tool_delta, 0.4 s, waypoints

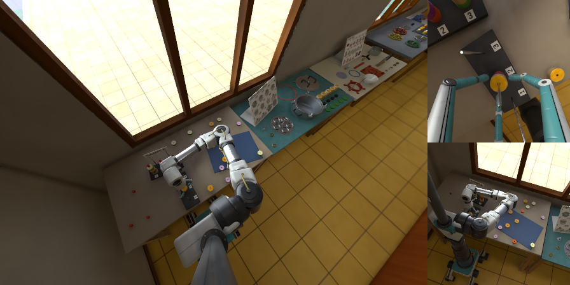R -208 1019 196, 0 100 0, 87 0 -49, 54, tips 0 -34 200, 29 17 199, -29 16 199. Base. Camera 1093, 0 88 48, 100 0 0

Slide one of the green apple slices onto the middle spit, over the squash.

R523497413499499500502t500499500i501501500m499501500
